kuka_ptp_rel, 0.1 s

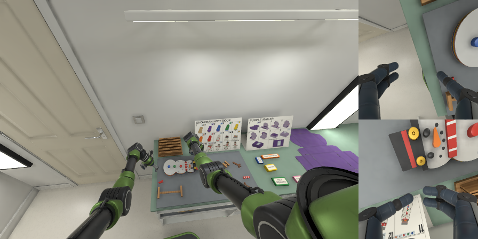R joints -1 34 41 -37 -87 -60, 638 -278 933, 9 0 -100, 35 94 3, 16, tips 0 -17 129, 12 17 131, -12 16 131. L joints -6 31 45 36 -92 63, 595 103 929, 1 0 -100, -49 -87 -1, 77, tips 0 46 145, 12 -48 147, -12 -48 147. Torso joints 838. Base. Camera 117 -18 1849, 72 -16 -68, -21 -98 0

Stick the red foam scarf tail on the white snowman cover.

R: PTP_REL {A1 0.88, A2 2.82, A3 -5.02, A4 -0.20, A5 1.49, A6 1.79}
R: GRIP(16.2)
L: PTP_REL {A1 -2.49, A2 -1.48, A3 1.37, A4 -3.24, A5 -2.92, A6 -6.35}
L: GRIP(55.5)
L: SET_thumb({thumb_x 0.0, thumb_y -6.3, thumb_z -6.7})
L: SET_index({index_x 0.0, index_y 5.3, index_z -6.3})
L: SET_middle({middle_x 0.0, middle_y 5.2, middle_z -6.3})
